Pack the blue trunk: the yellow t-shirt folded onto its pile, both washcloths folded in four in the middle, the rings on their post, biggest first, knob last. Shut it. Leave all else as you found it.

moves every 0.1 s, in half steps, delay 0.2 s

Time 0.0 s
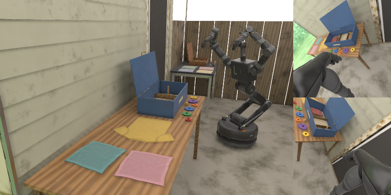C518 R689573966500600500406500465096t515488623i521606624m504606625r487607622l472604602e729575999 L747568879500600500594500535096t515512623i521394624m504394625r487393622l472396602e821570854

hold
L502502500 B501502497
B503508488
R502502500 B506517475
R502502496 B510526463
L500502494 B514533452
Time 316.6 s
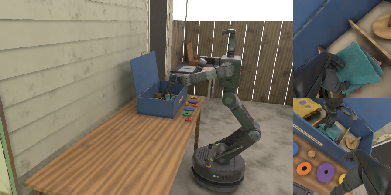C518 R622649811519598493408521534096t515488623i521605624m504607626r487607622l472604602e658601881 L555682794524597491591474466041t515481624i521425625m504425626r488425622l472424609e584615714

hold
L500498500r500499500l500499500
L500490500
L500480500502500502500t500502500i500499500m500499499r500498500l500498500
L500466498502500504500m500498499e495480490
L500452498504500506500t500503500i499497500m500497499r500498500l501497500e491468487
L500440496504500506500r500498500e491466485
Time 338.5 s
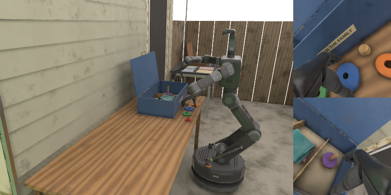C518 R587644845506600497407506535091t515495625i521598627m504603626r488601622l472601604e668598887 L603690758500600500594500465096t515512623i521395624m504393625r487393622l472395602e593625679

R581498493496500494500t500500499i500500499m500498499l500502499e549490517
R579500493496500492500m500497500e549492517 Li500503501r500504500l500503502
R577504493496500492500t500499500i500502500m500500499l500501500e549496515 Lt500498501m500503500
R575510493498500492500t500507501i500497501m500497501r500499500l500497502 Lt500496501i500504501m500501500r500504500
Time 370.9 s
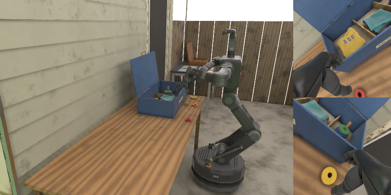C518 R629669841508600497407509535087t515496624i521598625m504598625r488598622l472598606e699606894 L577647710515599494592484464069t515495624i521411625m504411625r487411621l472409609e629594634

R502538500502500506500 L537586454503500510500t500503500m500499500e571488480
R502540500502500506500t500501500i500499500m500499500r500499500 L532590464503500510500e549492489
R502540500502500506500 L528590476503500510500e529496492
R500538500502500504500 L523588481503500510500e510498497
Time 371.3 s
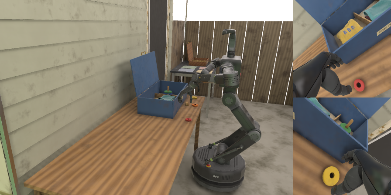C518 R630676840504600499406504535087t515496624i521598625m504598625r488598622l472598606e699610893 L584659699510599496593489465068t515494625i521412625m504412625r487411621l472409609e645591629

R500534500 L519582487503500510500e496504500
R500528500500500502500 L515568491504500508500e492512502
R500522500500500502500 L510552495502500506500e490512501
R500514502 L504532498502500504500
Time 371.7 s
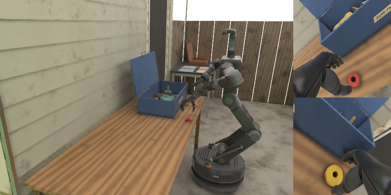C518 R630683840501600500406501535085t515497624i521597626m504597625r488598622l472598606e699613893 L588676695503600499594497465068t515494625i521412625m504412625r487411621l472409609e648591628

hold
hold
R500502500
hold
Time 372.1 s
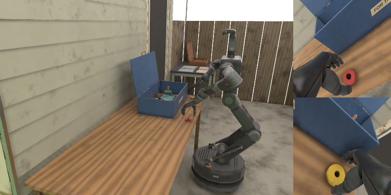C518 R630686840500600500406500535085t515497624i521597626m504597625r488598622l472598606e699614892 L590683694500600500594500465068t515494625i521412625m504412625r487411621l472409609e647593629

hold
hold
L498504502
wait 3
R500506502 L500508502i500501500r500501500l500501500
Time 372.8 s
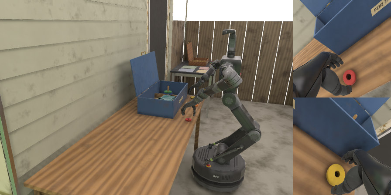C518 R630686840500600500406500535085t515497624i521597626m504597625r488598622l472598606e699614892 L589683694500600500594500465068t515494625i521412625m504412625r487411621l472409609e646593629

R500512502t500501500r500499500 L500516500t500499500m500501500r500502500
R500522502i500499500m500499500l500499500 L500526500t500496500i500503500l500501500
R500528500i500501500l499500500 L500534500t500499500i500502500m500502500r500502500l500501500
R502530500t500505500i500498500m500498500l500499501 L500538500t500497500i500503500m500501500
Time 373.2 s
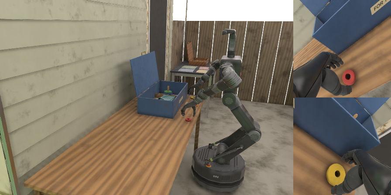C518 R630687841500600500406500535085t515497624i521597626m504597625r488597622l472598606e699615892 L589685694500600500594500465067t515494625i521412625m504412625r487412621l472410609e645593629

R502528502t499500500i500499500m500499500 L498536498t500494500i500504500m500503500
R502524502t500499500i500499500 L500530498t500500499i500500501m500501500
R500518502 L500524498t500501500i500499500
Re494498500 L500514500i500498500
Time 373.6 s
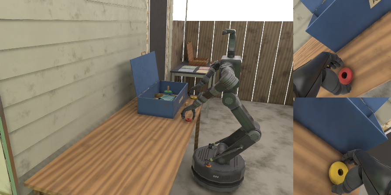C518 R630693841500600500406500535081t515500625i521595626m504596625r488597622l472596607e699617892 L589692694500600500594500465059t515489625i521416625m504414625r487413621l472411609e641595630

hold
hold
Rt500503500i500498500m500497500r500497500l500499500 Lt500498500i500502500m500502500r500503500l500503500
Ri500499500m500499500 Lt500496500m500501500
